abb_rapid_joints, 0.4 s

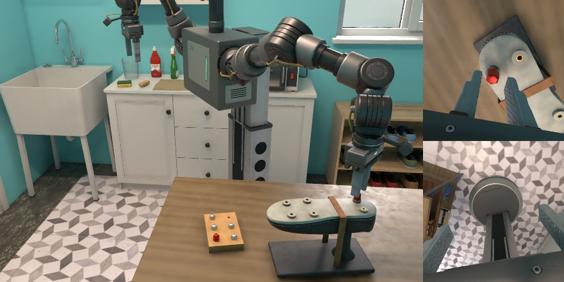R joints 159 7 -123 113 -40 54 -159, 382 -63 399, 0 0 -100, 0 -100 0, 110. L joints -28 120 -107 65 63 41 -119, 73 844 205, -1 0 -100, 93 36 -1, 30. Torso joints 739. Camera 765 1437 726, -39 -82 -42, -90 44 -1
T_ROB_R: MoveAbsJ [158.6,7.4,-122.5,113.1,-39.7,54.4,-159.0], vmax, fine, tool0;
T_ROB_R: g_MoveTo 110.0;
T_ROB_L: MoveAbsJ [-28.5,120.2,-106.9,65.4,62.6,40.7,-119.2], vmax, fine, tool0;
T_ROB_L: g_MoveTo 30.2;
Set_torso [739.1];

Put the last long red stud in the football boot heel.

T_ROB_R: MoveAbsJ [158.5,7.4,-122.6,113.0,-39.7,54.3,-159.1], vmax, fine, tool0;
T_ROB_L: MoveAbsJ [-29.7,131.5,-95.1,79.4,48.7,42.8,-75.5], vmax, fine, tool0;
